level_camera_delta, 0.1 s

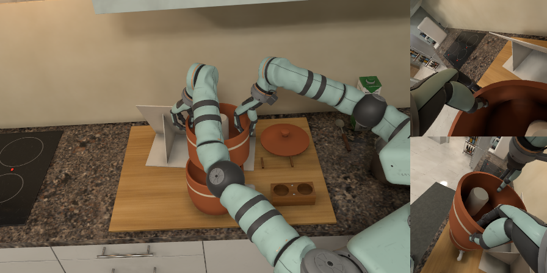R 70 786 899, 11 95 -29, -95 18 25, 1, tips 13 33 104, 18 46 104, 5 46 105. L -108 783 947, 17 98 2, 96 -17 -22, 0, tips 12 -30 104, 17 -43 105, 1 -44 105. Base. Camera 1127, -5 66 75, 100 7 0

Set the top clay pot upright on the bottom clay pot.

R504495498500500500499t505535478i498479488m499486492 L502492502500500500499t506462477i498524485m504512493 B527498503
